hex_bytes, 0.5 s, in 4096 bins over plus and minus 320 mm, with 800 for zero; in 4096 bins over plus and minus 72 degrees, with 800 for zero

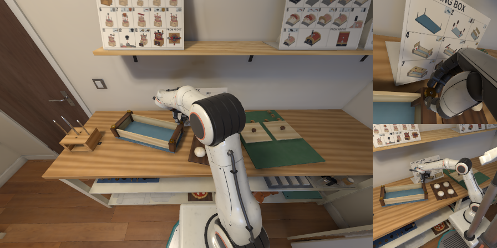R -38 606 658, -1 100 0, 68 0 74, 20, tips 21 45 176, 33 87 178, 9 85 178, -14 59 81, -31 59 73. Base. Head 0 44. Camera 1615, 0 69 72, 100 0 0

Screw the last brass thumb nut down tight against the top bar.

8088057FE7F9805D20F618008008008008008008008008008008037F9800800800800800800800800
